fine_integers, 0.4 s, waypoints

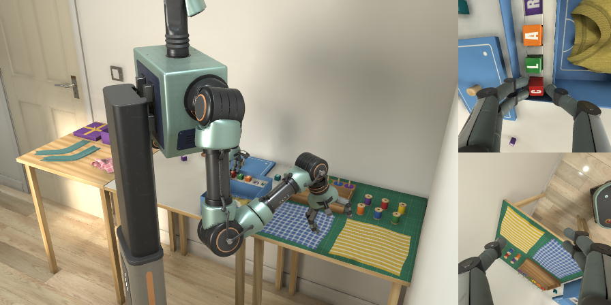R 434 -268 1049, 42 0 -91, -85 34 -40, 92, tips 0 -55 146, 12 54 147, -12 54 147. L 415 401 896, 12 17 -98, -84 -51 -19, 27, tips 0 26 145, 12 -18 146, -12 -17 146. Base. Camera -313 -1114 1819, 38 81 -44, 91 -42 0
43422,-26844,104914,-15887,22580,-3498,9158,0,-5483,14554,1151,5382,14670,-1151,5389,14681,41474,40135,89577,-25624,14308,-307,2678,0,2645,14453,1151,-1833,14622,-1152,-1653,14646,0,0,0

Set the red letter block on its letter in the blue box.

43374,-26870,104918,-15886,22577,-3500,9201,0,-5506,14551,1151,5419,14666,-1151,5427,14677,41464,40151,93352,-25616,14297,-314,2629,0,2587,14576,1151,-1797,14624,-1151,-1626,14645,6,-12,-3
